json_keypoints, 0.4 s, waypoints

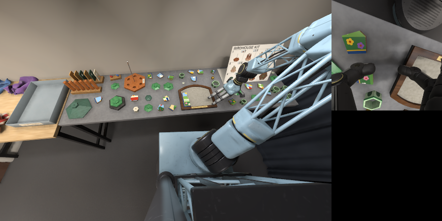R 493 -285 45, -3 8 -100, -32 94 9, 49, tips 0 -38 159, 30 124 157, 0 35 161, -30 125 156. Base. Head -2 63. Camera 3 202 802, 45 -1 -89, -3 -100 0
{"arm": {"points": [496.9, -294.5, 164.8, 504.6, -317.3, 42.2, 482.1, -251.9, 48.3], "thumb": [0.0, -37.7, 159.4], "index": [30.3, 124.3, 157.0], "middle": [0.0, 35.1, 161.1], "ring": [-30.3, 125.1, 156.4]}, "base": [0.0, 0.0, 0.000], "head": [-0.030, 1.099]}

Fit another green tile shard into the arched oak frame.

{"arm": {"points": [484.5, -369.9, 164.2, 495.9, -398.2, 42.9, 469.0, -333.8, 45.5], "thumb": [0.0, -37.1, 159.5], "index": [30.3, 123.9, 157.5], "middle": [0.0, 35.4, 161.2], "ring": [-30.3, 126.0, 156.3]}, "head": [-0.028, 1.099]}
